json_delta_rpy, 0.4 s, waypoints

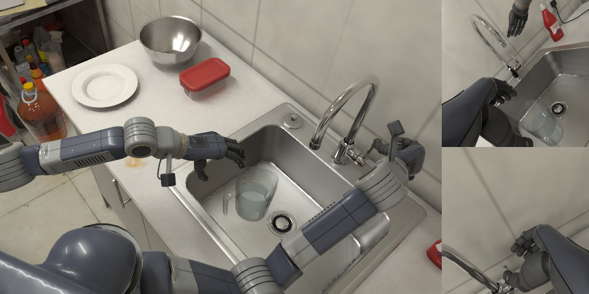R 494 -744 1132, 85 11 -52, 12 -99 -1, 34, tips 15 22 125, 21 71 125, 4 71 125, -13 72 122, -27 74 110. L 441 -365 1030, 12 -34 -93, -32 88 -36, 80, tips 15 1 124, 21 -94 126, 4 -95 126, -13 -95 122, -27 -94 107. Camera -86 -378 1783, 62 2 -78, 9 -99 4

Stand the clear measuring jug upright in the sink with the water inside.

{"done": true}
